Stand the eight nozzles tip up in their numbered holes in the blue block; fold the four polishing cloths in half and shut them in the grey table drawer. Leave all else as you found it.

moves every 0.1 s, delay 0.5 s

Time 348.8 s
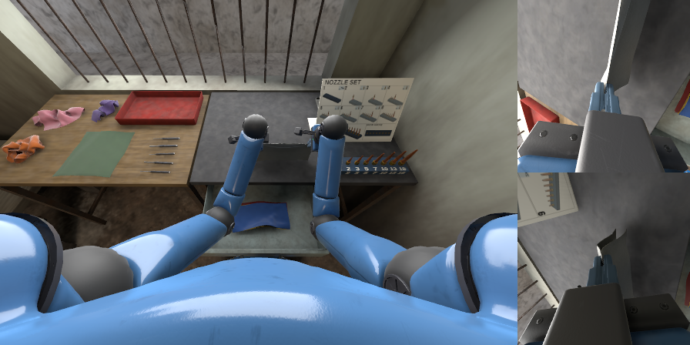C557 R554643379501588548498548412002e552642290 L495643380501588548498548412003e465637294 E500558

R486501482501500500500 L485501481502500500500
R486501482501500500500 L486501482
R486501482502499500500 L486501482501500500500
R486501482 L486501482501499500500
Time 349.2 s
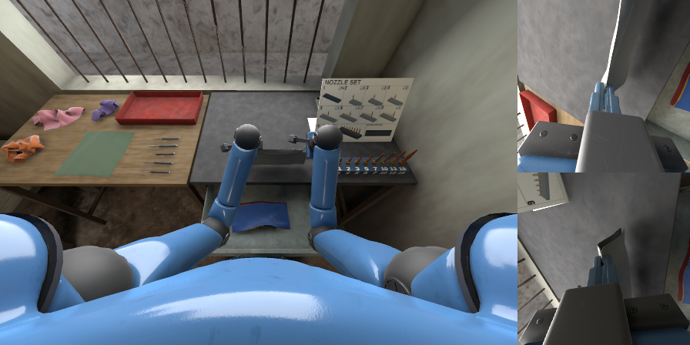C557 R548643371501586550499550414002e550645282 L489643372501586550499550414003e461642287 E500558

R486501481501500500500 L486501481502499500500
R486500481501500500500 L486500481
R486500482502500500500 L486500482501500501500
R487502483 L487502482501500501500
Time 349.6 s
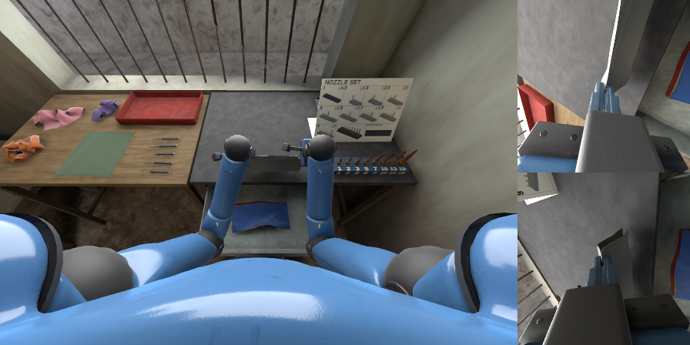C557 R542644363501585552499552415002e548648275 L483644364501585552499552415003e457646279 E500558

R488504483 L488504483501500500500
R490507485 L489506485
R492510487 L491510486
R495514489498500501500 L495514488498500500500
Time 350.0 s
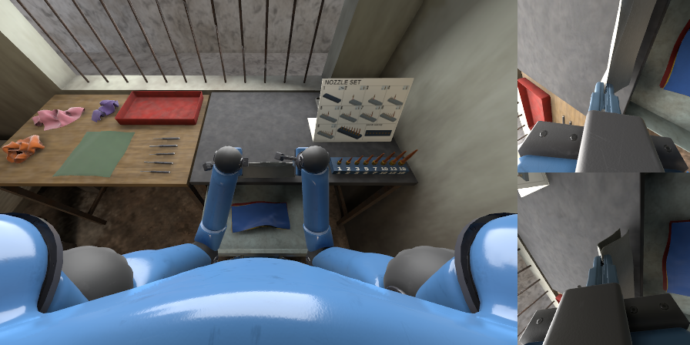C557 R535644355500584554499554416002e547650268 L476644355501584554499554416003e452649271 E500558

R496518490497500501500 L497518490497500500500
R498521491497500500500 L498521492497499500500
R500522493497500500500 L499522493497499500500
R500522493496499500500 L500523493496500500500
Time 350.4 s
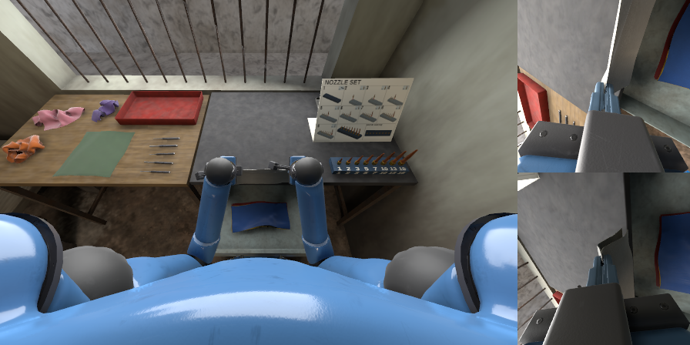C557 R530646348501584555499555416002e547651260 L471646348501583555499555417003e448651262 E500558

R500523493496499500500 L500523492496501500500
R500523493496500500500 L500523493496500500500
R500522493496500500500 L500521493496500500500
R500516494 L500517494
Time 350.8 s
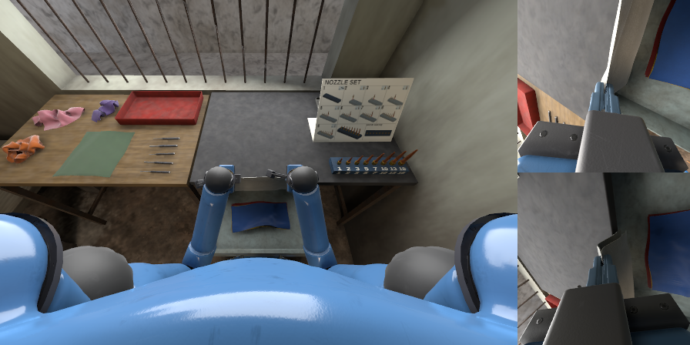C557 R529655344500586551499551414002e549651253 L470655344501586552500552414003e445651255 E500558

R501510496499500500500 L500511496499500500500
R500505498 L500505498499500500500
R500501500
hold
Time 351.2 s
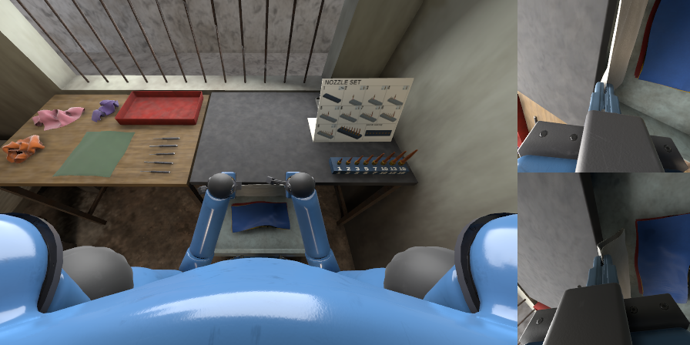C557 R529665341500589546499546411002e551652248 L470665341501589546499546411003e443652250 E500558

hold
hold
hold
hold
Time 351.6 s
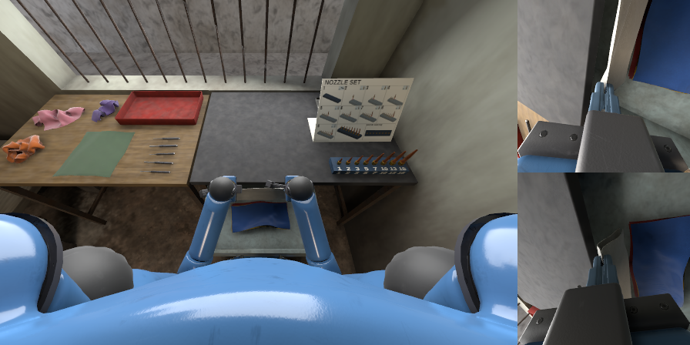C557 R529669339500590544499544410002e552651245 L470669340501590544499544410003e442651247 E500558

hold
L500500500
hold
hold
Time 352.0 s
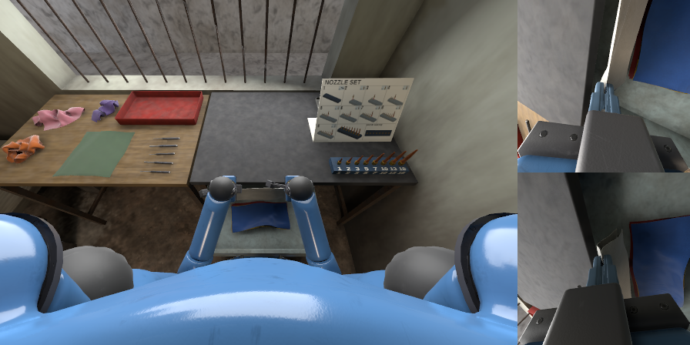C557 R529669339500590544499544410002e552651245 L470669340501590544499544410003e442651247 E500558

hold
R500504499499500500500 L500503499499500500500
R500508498498501500500 L500508498
R500511497498501499500 L500512498498500501500
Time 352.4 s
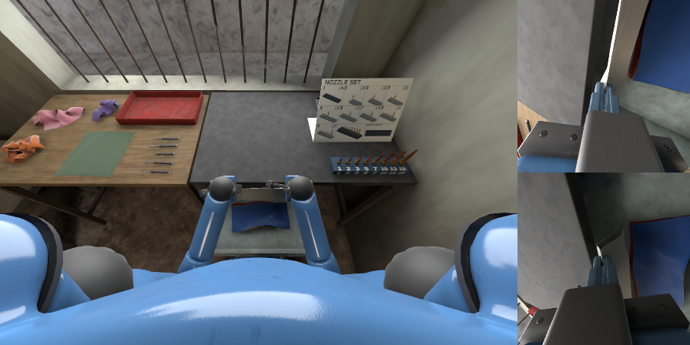C557 R529669339500590544499544410002e552651245 L470669340501590544499544410003e442651247 E500558

R500513496498500499500 L500513496
R500513493498500500500 L500512493498499500500
R500511490 L500510490
R500508488 L501508488
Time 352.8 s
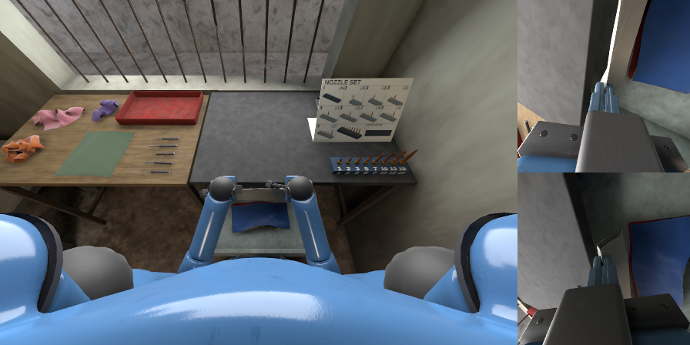C557 R529670339500590544499544410002e552651245 L470670339501590544499544410003e442651247 E500558

R500507486 L501507487
R500507486 L500508486
R500508487 L499508487
R500509487 L500509487
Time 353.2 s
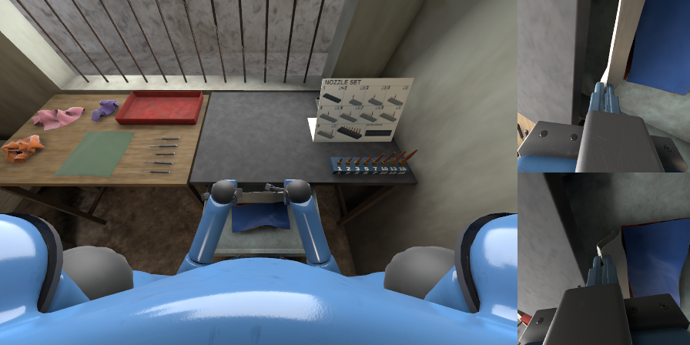C557 R529676337501591541499541409002e553651243 L470676337500591541500541409003e441651245 E500558

R500510488 L500510488
R500510488 L500510488
R500510488 L500510488
R500511488 L500510489
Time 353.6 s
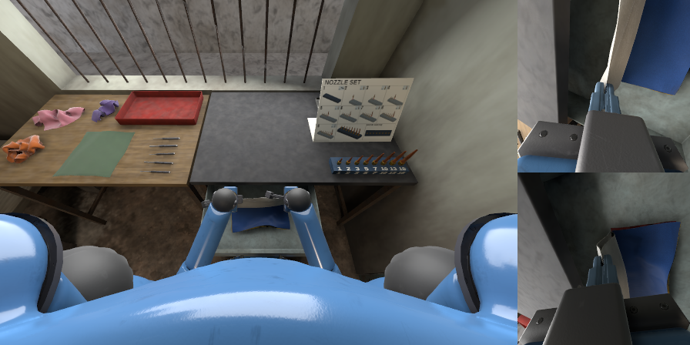C557 R529679331501591541499541409002e555651237 L470679331500591541500541409003e438651240 E500558

R500511489 L500511488
R501511489 L500511489
R500511488 L500511489
R500511489 L500511489
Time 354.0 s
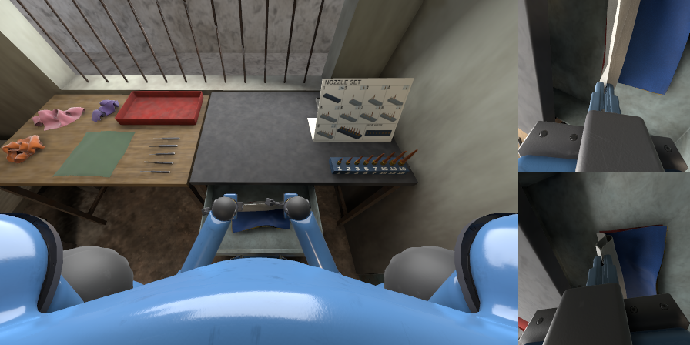C557 R529684326501591541499541409002e558649231 L470684326500591541500541409003e434650234 E500558

R500511489 L500512489
R500512489 L500512489
R500512490 L500512490
R500512490 L500511490
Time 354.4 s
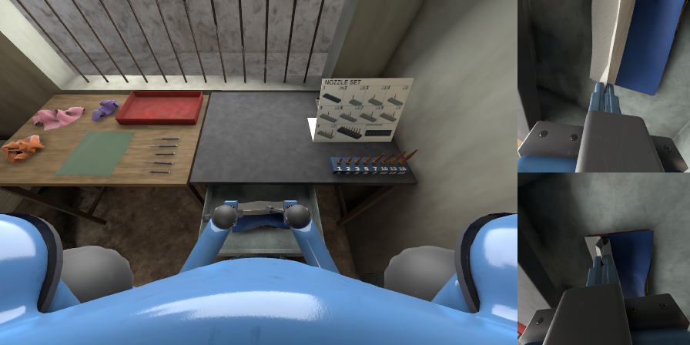C557 R529689321501591541499541409002e561648226 L470689321500591541500541409003e431648229 E500558

R500512490 L500512490
R500512490 L500512490
R500511490 L500511490
R500508492 L500509492
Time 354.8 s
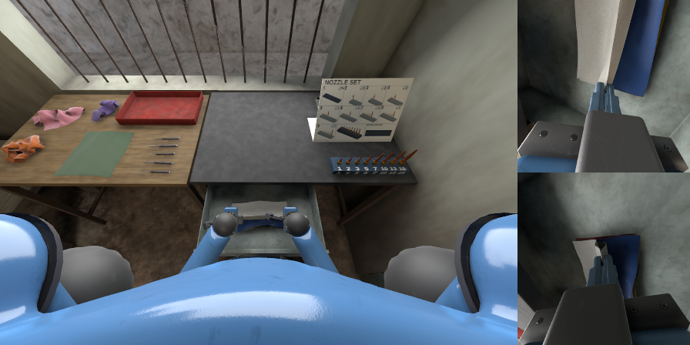C557 R529694316501591541499541409002e565646222 L470694316500591541500541409003e427647226 E500558

R500506495499500500524 L500506495500500500524
R500503498
R500501500500500500500
R500500500
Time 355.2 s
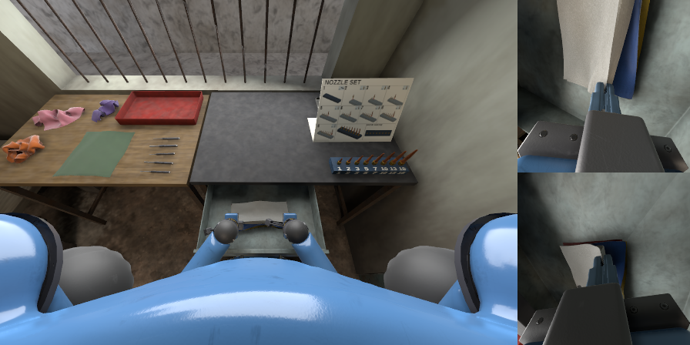C557 R529699311501591541499541409002e568645219 L470699312500591541500541409003e424645223 E500558

hold
hold
L500500500499500500500
R500499498497500500500 L500500498496500500500
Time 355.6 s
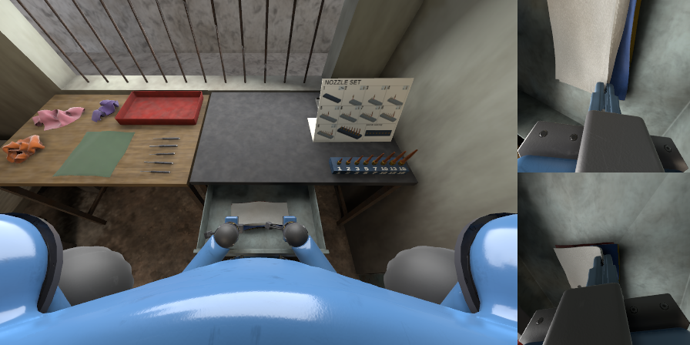C557 R529702309501592540499540408002e570644218 L470701310500591541500541409003e422645222 E500558

R500499496493500500500 L500500496493500500500
R500499494489500500500 L500499494489500500500
R500500492486500500500 L500499492486500500500
R500500492485500500500 L500500491485500500500
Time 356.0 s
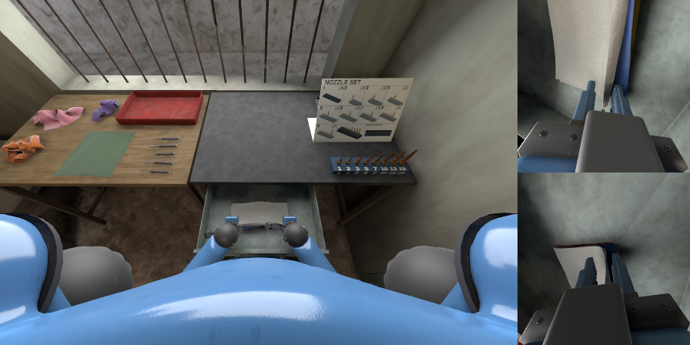C557 R529702309501591540499540409026e570644218 L470701310500591541500541409027e422645222 E500558

R500501491485500500500 L500501491485500500500
R500502492486500500500 L500502493486500500500
R500504493487500500500 L500504493488500500500
R500505495491500500500 L500505495491500500500
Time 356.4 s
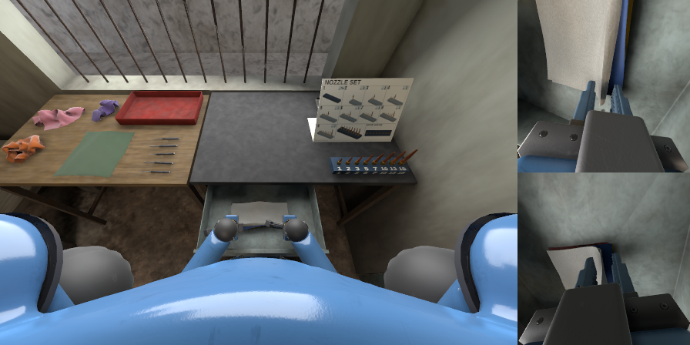C557 R529701307500596529499529404026e567645219 L470701308500596528500528404027e425646224 E500558

R500506497494500500500 L500506497495500500500
R500506498 L500506498498500500500
R500505499 L500505499499500500500
R500503500 L500503500
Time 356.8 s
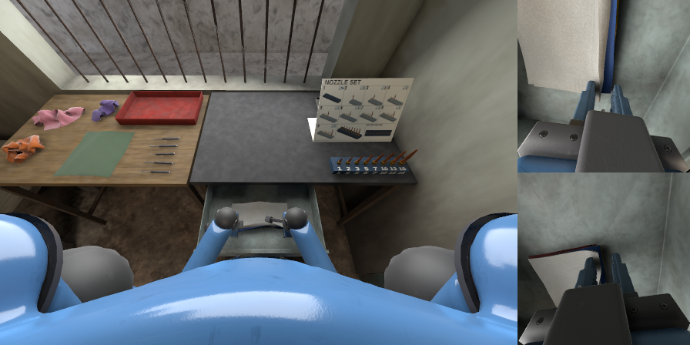C557 R528702304500600507499507400026e561648225 L470702304500600507500507400027e431648229 E500558

hold
hold
hold
R500501499 L500502500
